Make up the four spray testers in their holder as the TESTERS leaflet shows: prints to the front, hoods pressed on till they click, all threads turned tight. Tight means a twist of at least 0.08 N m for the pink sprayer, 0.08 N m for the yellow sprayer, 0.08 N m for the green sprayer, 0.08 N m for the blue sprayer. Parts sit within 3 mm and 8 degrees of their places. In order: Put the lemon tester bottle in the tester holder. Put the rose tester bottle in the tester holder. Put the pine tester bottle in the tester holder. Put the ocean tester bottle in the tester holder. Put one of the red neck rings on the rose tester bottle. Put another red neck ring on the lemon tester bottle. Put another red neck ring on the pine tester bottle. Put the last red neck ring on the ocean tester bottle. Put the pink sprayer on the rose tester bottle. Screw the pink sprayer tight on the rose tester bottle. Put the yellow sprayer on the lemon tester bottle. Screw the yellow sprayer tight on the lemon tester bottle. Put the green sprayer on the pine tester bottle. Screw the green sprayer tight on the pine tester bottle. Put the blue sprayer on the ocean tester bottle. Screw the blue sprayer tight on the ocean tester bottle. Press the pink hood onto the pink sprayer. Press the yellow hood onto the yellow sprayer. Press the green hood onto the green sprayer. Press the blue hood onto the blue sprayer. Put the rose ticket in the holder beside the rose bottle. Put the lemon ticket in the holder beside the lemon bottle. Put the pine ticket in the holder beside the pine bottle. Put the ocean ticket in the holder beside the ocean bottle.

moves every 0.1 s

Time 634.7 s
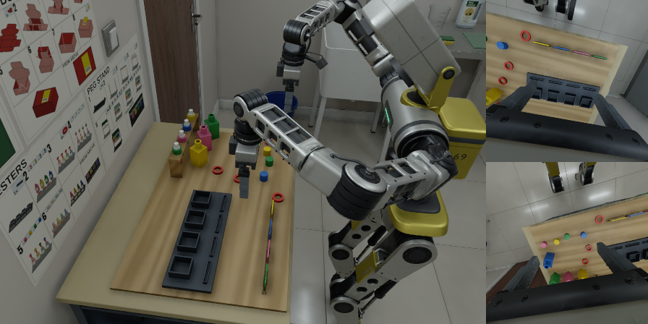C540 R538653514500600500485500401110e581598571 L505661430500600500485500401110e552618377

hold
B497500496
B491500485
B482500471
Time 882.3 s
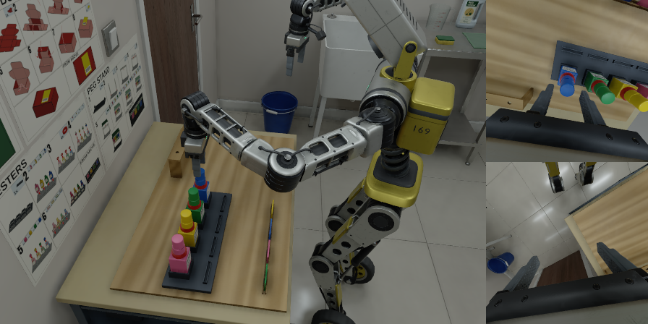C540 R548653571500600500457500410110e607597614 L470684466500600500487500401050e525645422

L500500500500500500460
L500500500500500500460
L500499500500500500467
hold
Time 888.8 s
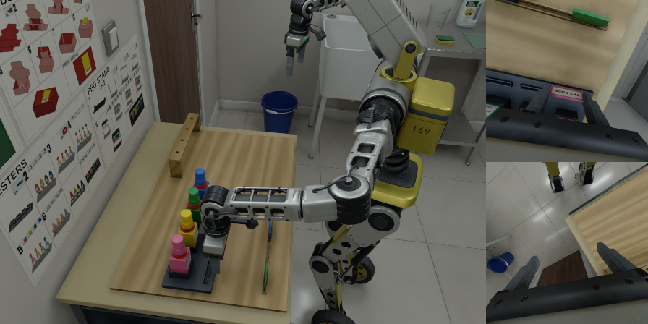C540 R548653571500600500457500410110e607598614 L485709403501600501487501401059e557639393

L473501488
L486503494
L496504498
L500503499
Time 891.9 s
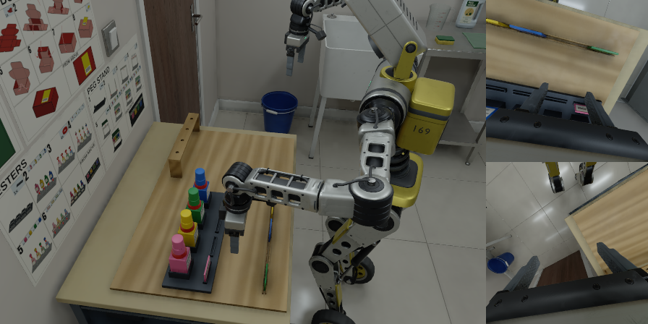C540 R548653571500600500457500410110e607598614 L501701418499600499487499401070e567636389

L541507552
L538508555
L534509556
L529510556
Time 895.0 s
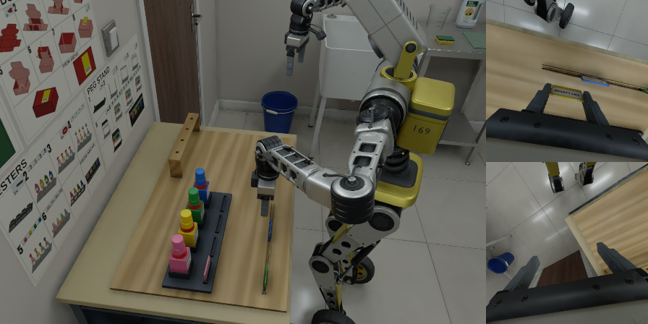C540 R549653571500600500457500410110e607597614 L517707450500600500487500401059e558638392

L455496461
L455501461
L455503462
L457506463
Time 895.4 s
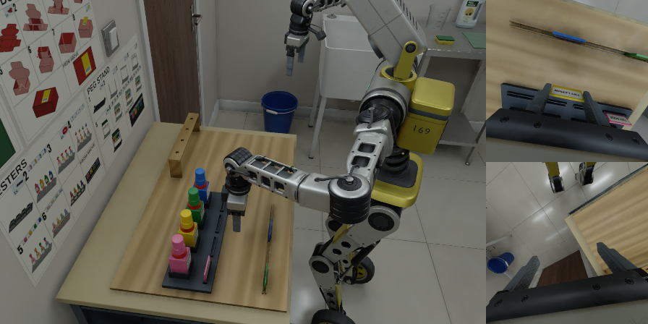C540 R548653571500600500457500410110e607597614 L497706434501600500487500401059e556639394

L461507466
L469506473
L479505482
L489505491
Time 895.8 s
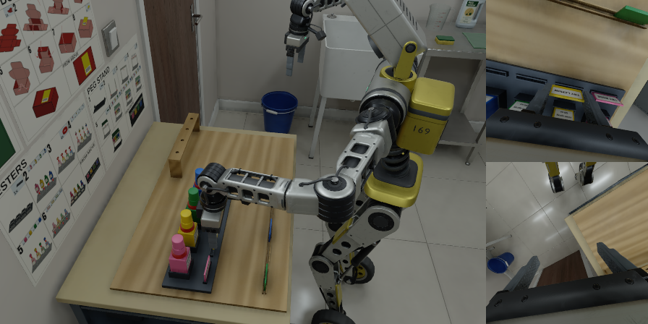C540 R548653571500600500457500410110e607597614 L483708422501600500487500401059e550642397

L497505497
L500504500
hold
hold
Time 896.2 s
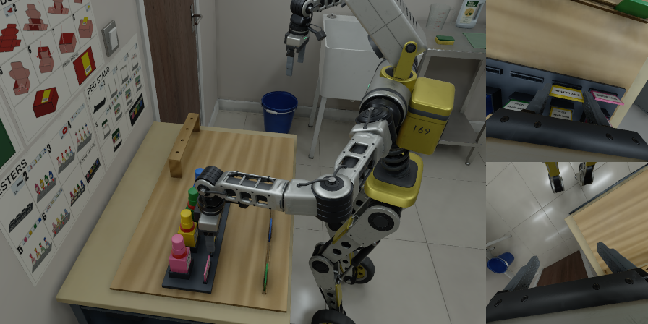C540 R548653571500600500457500410110e607597614 L482710421500600500487500401059e549643397

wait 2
L500501500
L500503501
L500504501
L500504500
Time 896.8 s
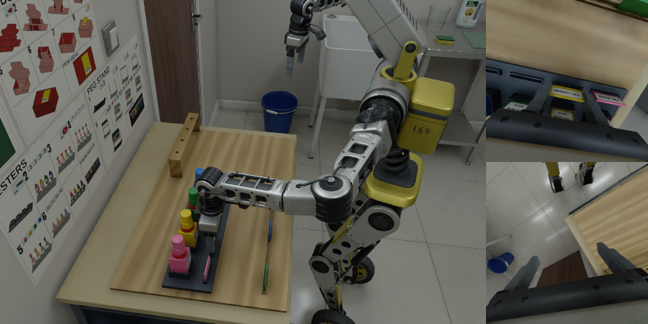C540 R548653571500600500457500410110e607597614 L482711422500600500487500401059e549643397

L500504500
L500505500
L500505500
L500505500
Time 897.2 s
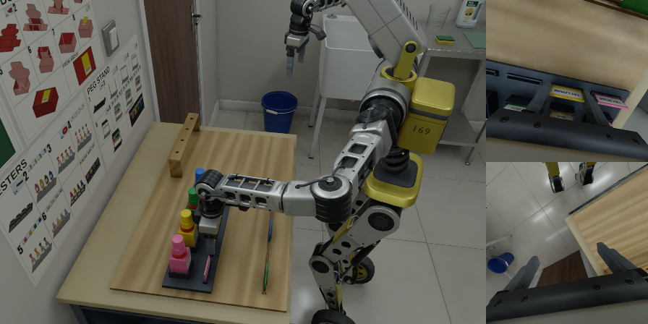C540 R548653571500600500457500410110e607597614 L482713422500600500487500401059e549643398

L500503500
hold
hold
L500500500500500500511
hold
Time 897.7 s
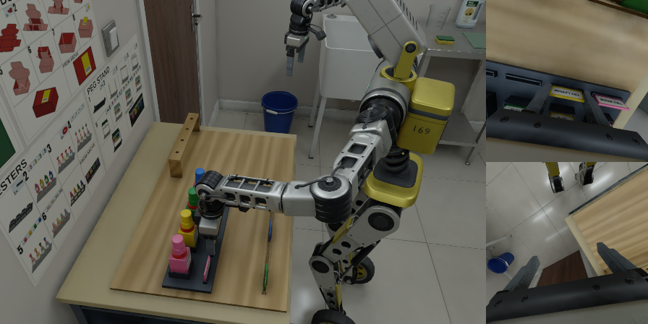C540 R548653571500600500457500410110e607597614 L482714422500600500487500401064e549644398

hold
hold
L500498500
L501484500
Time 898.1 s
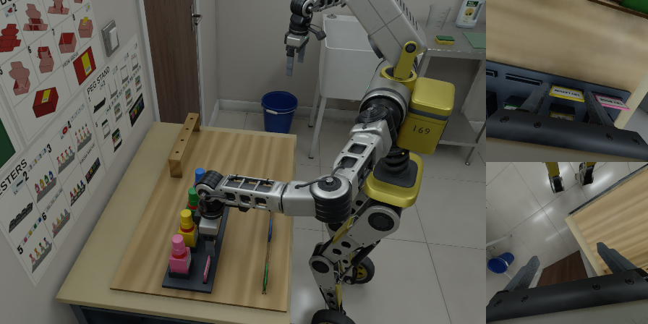C540 R548653571500600500457500410110e607597614 L482714422500600500487500401070e549644398

L504470498
L520468488
L537475477e540484481
L549489470501500500500e550484480
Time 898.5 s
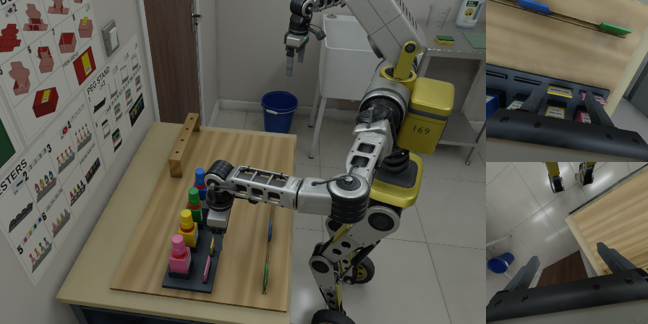C540 R548653572500600500457500410110e607598614 L491701416500600499487499401070e558638392

L552502468e555484484
L551511469e550484490
L547516472e544485495
L535515480e532490498
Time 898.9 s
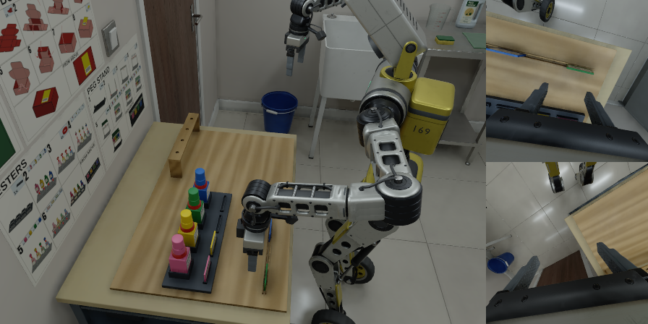C540 R548653571500600500457500410110e607598614 L512705402500600500487500401070e580632387

L522513487
L511509493
L504506497
L501503499
